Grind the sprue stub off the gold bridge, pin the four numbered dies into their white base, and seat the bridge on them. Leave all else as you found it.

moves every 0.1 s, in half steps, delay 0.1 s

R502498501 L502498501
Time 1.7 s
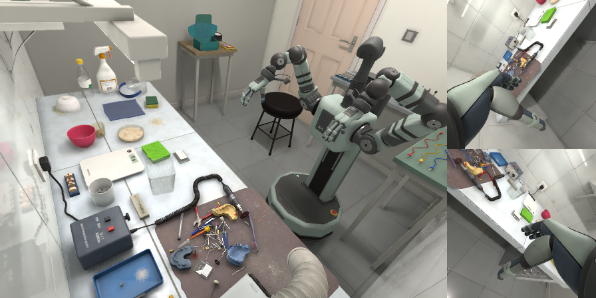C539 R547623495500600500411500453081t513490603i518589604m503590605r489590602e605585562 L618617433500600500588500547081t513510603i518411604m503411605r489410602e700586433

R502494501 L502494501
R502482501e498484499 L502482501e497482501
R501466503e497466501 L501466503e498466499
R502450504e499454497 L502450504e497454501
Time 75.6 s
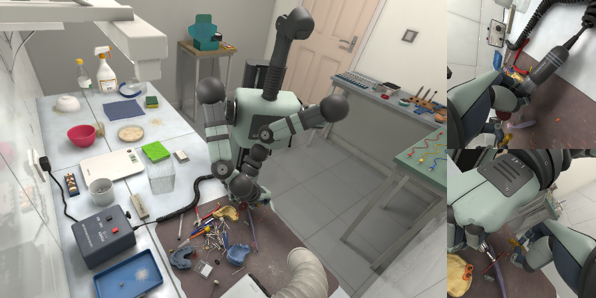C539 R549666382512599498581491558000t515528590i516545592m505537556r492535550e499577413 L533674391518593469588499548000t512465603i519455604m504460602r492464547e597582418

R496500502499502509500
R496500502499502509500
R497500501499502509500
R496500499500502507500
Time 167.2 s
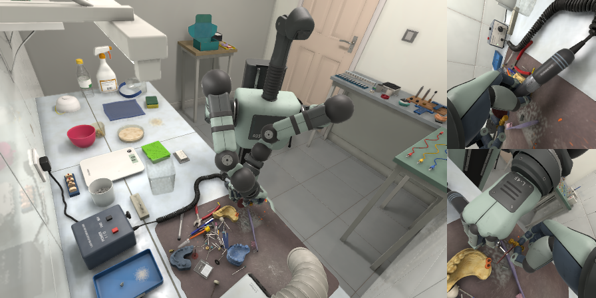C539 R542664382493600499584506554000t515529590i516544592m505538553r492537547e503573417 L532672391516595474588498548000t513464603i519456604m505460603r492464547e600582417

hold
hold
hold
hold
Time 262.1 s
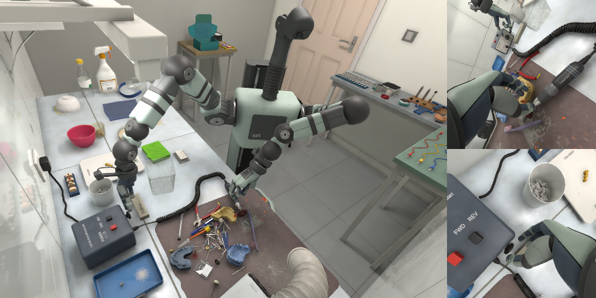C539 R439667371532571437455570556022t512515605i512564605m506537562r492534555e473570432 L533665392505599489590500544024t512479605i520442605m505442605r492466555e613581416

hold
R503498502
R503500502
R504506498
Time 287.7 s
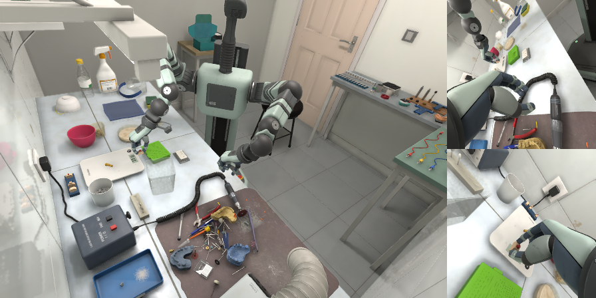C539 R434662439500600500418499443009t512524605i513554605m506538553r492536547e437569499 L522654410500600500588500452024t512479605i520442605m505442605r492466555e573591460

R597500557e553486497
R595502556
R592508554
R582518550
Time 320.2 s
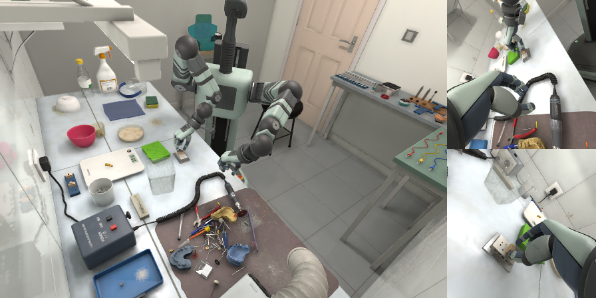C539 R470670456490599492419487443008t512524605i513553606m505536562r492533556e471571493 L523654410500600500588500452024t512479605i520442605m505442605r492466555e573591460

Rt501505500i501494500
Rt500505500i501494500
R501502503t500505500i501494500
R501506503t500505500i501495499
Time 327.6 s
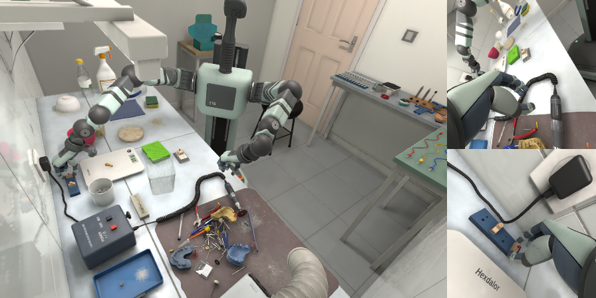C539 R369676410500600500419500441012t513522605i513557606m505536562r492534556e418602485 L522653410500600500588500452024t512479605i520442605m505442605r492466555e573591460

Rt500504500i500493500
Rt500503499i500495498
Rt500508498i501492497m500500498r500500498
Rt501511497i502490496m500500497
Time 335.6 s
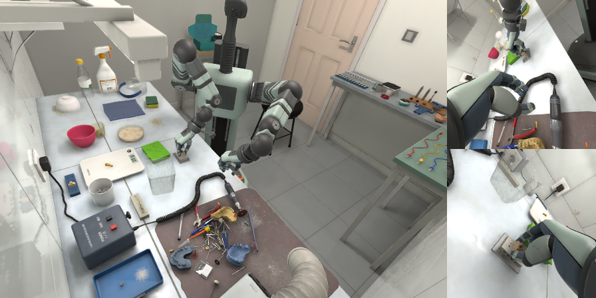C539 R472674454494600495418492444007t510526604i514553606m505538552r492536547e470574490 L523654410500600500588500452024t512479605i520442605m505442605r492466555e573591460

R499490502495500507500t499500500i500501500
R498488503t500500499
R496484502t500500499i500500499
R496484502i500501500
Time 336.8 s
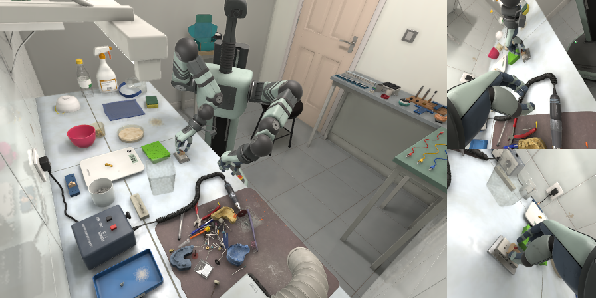C539 R472670454490599493418488444013t512521605i513558606m505536561r492534554e471573491 L523654410500600500588500452024t512479605i520442605m505442605r492466555e573591460

hold
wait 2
R499496502t500503500i500495500
R499492502t500505500i500493500
hold
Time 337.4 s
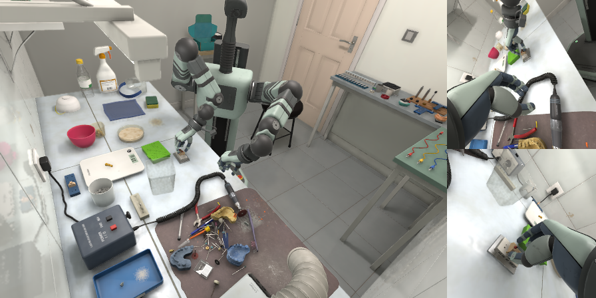C539 R472670454490599493418488444012t512522604i513557606m505536562r492534556e471572491 L523654410500600500588500452024t512479605i520442605m505442605r492466555e573591460

Rt501504500i501493499
Rt500504500i501493500
Rt500504500i501494500
R501502503t500504500i501494500
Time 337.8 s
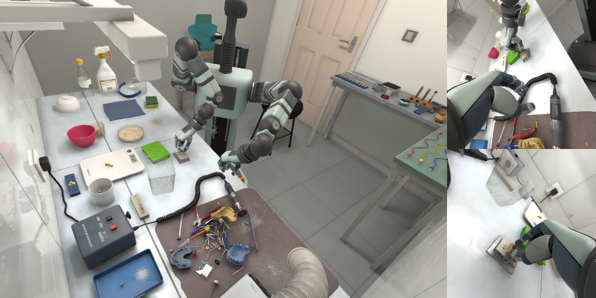C539 R472670454490599493418488444003t513527604i513548606m505536563r492534556e471572491 L523653410500600500588500452024t512479605i520442605m505442605r492466555e573591460

R499506504t500504500
R501512506t500505500i500496499
R503518507t500505500i500498499
R504522508t500503500i500497499
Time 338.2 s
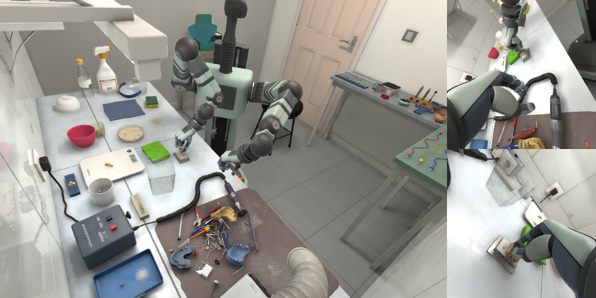C539 R472670454490599493418487444000t513531605i514545606m505536563r492534556e471572491 L523653410500600500588500452024t512479605i520442605m505442605r492466555e573591460

R503528507t501510496i502486495m500500499r500500499
R501528506t501506497i502488496m500500498r500500498
R501528506
Rm500500498r500500498
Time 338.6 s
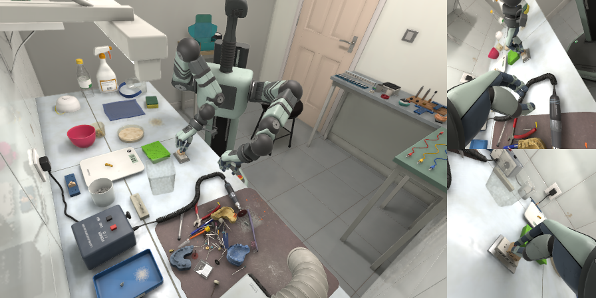C539 R472670454489599491418486445000t512533604i513546606m505536562r492534555e472573491 L523653410500600500588500452024t512479605i520442605m505442605r492466555e573591460

Rm500500498
hold
R501522506
R499518504
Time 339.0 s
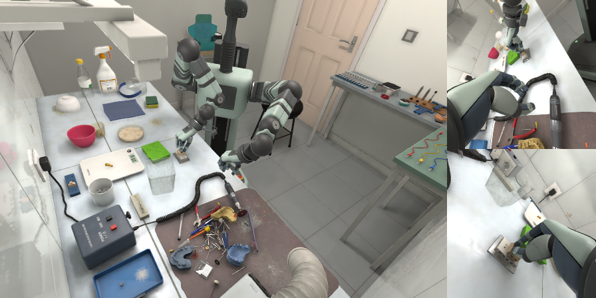C539 R472670454489599491418486445000t512532604i514545606m505536559r492534553e473573491 L523653410500600500588500452024t512479605i520442605m505442605r492466555e573591460

R499512502
R499506502
R497504501
R497502501
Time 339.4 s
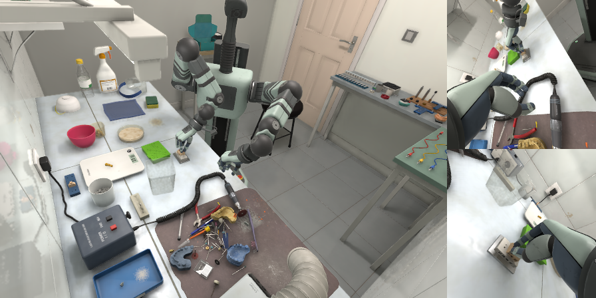C539 R472670454489599492418487444000t512531604i514544606m505536559r492534553e472573491 L523654410500600500588500452024t512479605i520442605m505442605r492466555e573591460

hold
hold
R498500503t501507498i501495498
Rt500502500i500498500
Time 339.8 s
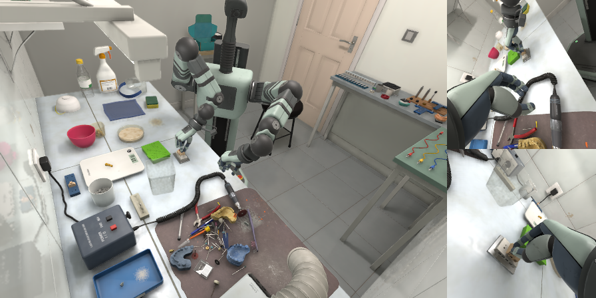C539 R472670454490599493418488444000t512531604i514542605m505536559r492534553e471572491 L523653410500600500588500452024t512479605i520442605m505442605r492466555e573591460

R499500502500496500500t500499500i500501500
R499500502499492502500
R501498506498488503500t500499500i500502500
R503500509498486503500t500499500
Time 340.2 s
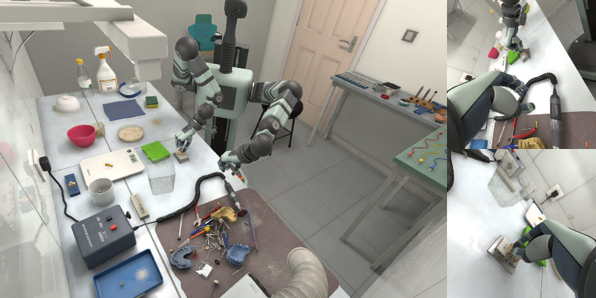C539 R472670454490599492420487441000t512530605i514543605m505536559r492534553e471572492 L523653410500600500588500452024t512479605i520442605m505442605r492466555e573591460

R503502507499486502500t500497500i499504500
R501504503499488502500t500493500i498510500m500500501r500500501
R499506502499492502500t500490500i498515499m500500502r500500502
R497508501t501489500i499518499
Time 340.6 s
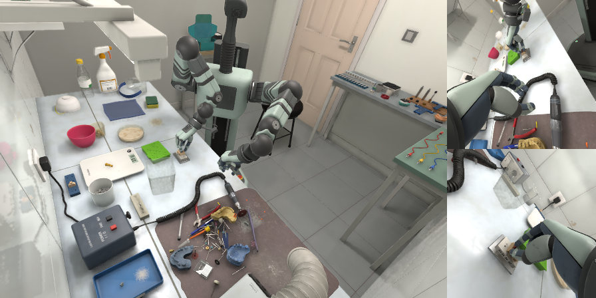C539 R473670455489599490426485434005t512526605i513550605m505536560r492534553e472571492 L523653410500600500588500452024t512479605i520442605m505442605r492466555e573591460

R497510501t501493500i500510500m500500502
R497510501t500498500i500502501r500500501
R497508501
R497504501
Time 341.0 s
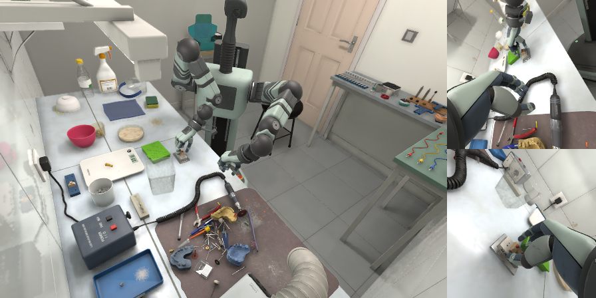C539 R472672454488599490427485434019t513518605i513562605m505536562r492534555e473573491 L523653410500600500588500452024t512479605i520442605m505442605r492466555e573591460

R499502502
hold
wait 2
Rt500505500i500495500
Rt500506500i500494500
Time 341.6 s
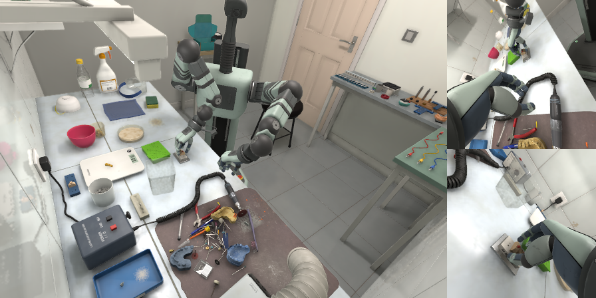C539 R472673454488599490427485434017t512518605i512561606m505536562r492534555e473573491 L523653410500600500588500452024t512479605i520442605m505442605r492466555e573591460

Rt500506500i500494500
Rt500505500i500493500
Rt500500499i500497500
Rt500506498i501492498r500500499
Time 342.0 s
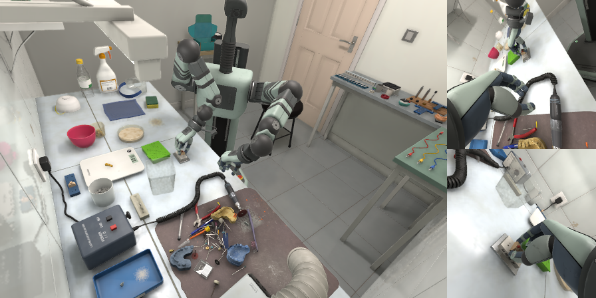C539 R472673454488599490427485434010t512523605i512555606m505536562r492534555e473573491 L523653410500600500588500452024t512479605i520442605m505442605r492466555e573591460

R499500502t501513496i502486495m500500498r500500497
Rt502518494i503482493m500500497
hold
Rt502518495m500500497r500500498
Rm500500497r500500498
Rr500500498
R499498502500504500500
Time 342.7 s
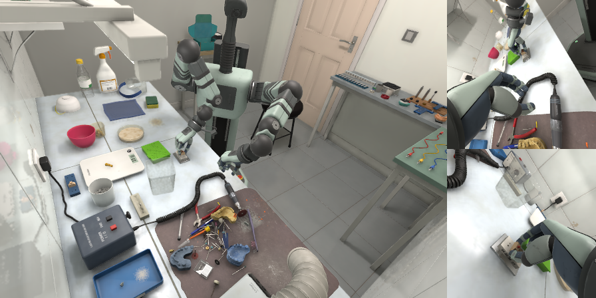C539 R472673454488599490427485434008t513524604i513553605m506536558r492534551e473573491 L523653410500600500588500452024t512479605i520442605m505442605r492466555e573591460

R499498502498510499500t502518494m500500497r500500498
R501498503498516499500
R501498503500518500500
R501498503500514500500m500501498r500501498
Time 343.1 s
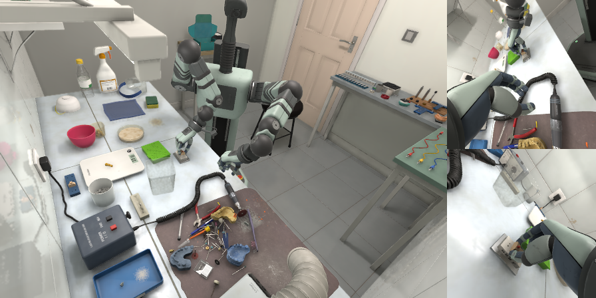C539 R472673454488599490423485439008t512524604i513553605m506537555r492534549e474574490 L523654410500600500588500452024t512479605i520442605m505442605r492466555e573591460

R498498503
hold
hold
Rr500501499
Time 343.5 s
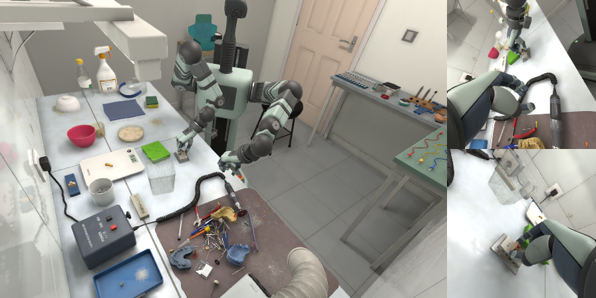C539 R472673454487599491419485444009t512524604i513553605m506537553r492535548e475574490 L523654410500600500588500452024t512479605i520442605m505442605r492466555e573591460

R499498502502504501500
R500498500506510502500
R500498500509514504500
R500498500509514504500
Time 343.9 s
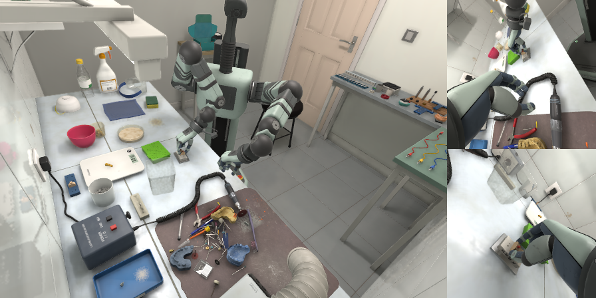C539 R472673454487599492418485445009t512524604i513553605m506538553r492536547e475575490 L523653410500600500588500452024t512479605i520442605m505442605r492466555e573591460

R500498500507510505500
R500498500503506502500
hold
hold
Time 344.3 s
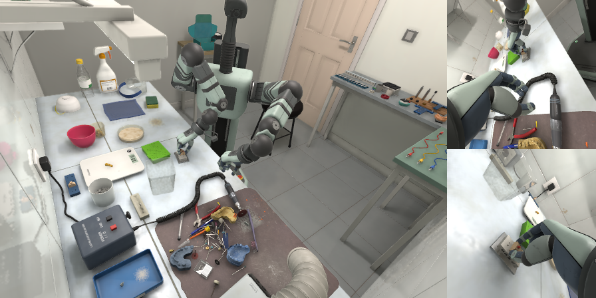C539 R472673454484599500414485451009t512524604i513553605m506538553r492536547e477576489 L523654410500600500588500452024t512479605i520442605m505442605r492466555e573591460

R499498502502506501500e497510491
R500498500505512503500e497518483
R500498500509514504500
R502498501509514504500e503520485
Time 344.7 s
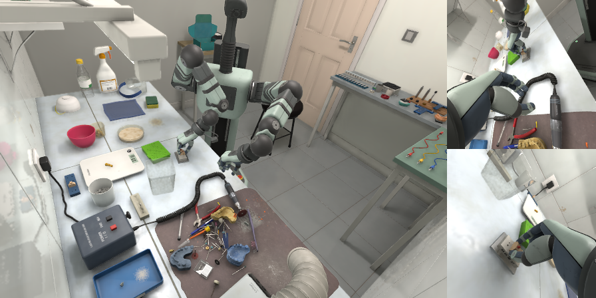C539 R472673454483598502412485455009t513524604i513553605m506538553r492536547e477578487 L523653410500600500588500452024t512479605i520442605m505442605r492466555e573591460

hold
R499498502502504501500
R499498502
hold
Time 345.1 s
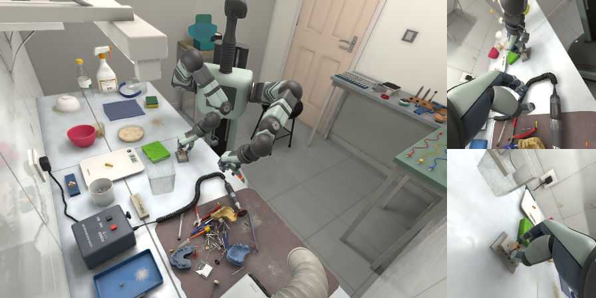C539 R473673454481598508409486460009t513524604i513553605m506538553r492536547e477580486 L523654410500600500588500452024t512479605i520442605m505442605r492466555e573591460

hold
R498498503498502499500
R498498503497506498500
R498498503497510498500
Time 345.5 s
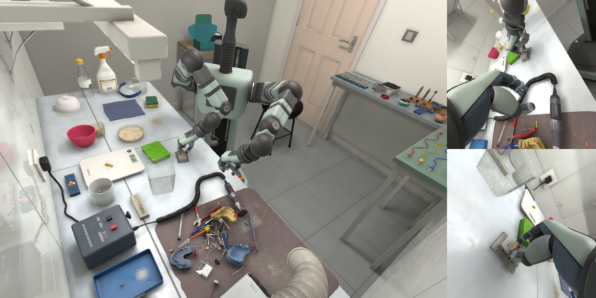C539 R472673454481598508409486461009t513524604i513553605m506538553r492536547e477580486 L523654410500600500588500452024t512479605i520442605m505442605r492466555e573591460

R498498503497510498500e506500502
R498498503498506499500
hold
hold
